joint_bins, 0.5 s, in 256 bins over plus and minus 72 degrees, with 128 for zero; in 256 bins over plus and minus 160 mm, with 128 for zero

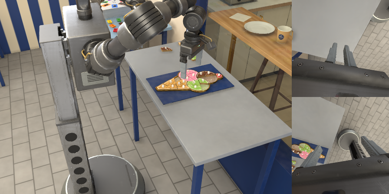R joints 158 45 -137 116 -80 42 -164, 412 -378 1285, 0 0 -100, -77 -64 1, 110. L joints 98 70 -117 114 -71 -5 -127, 402 476 950, 0 -1 -100, -98 -20 0, 20. Torso joints 821. Base. Camera -14 -1346 1945, 19 77 -61, 97 -26 -3

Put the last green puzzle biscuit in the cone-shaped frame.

128 128 128 128 128 128 129 255 128 128 128 128 128 128 127 45 128 196 119 101
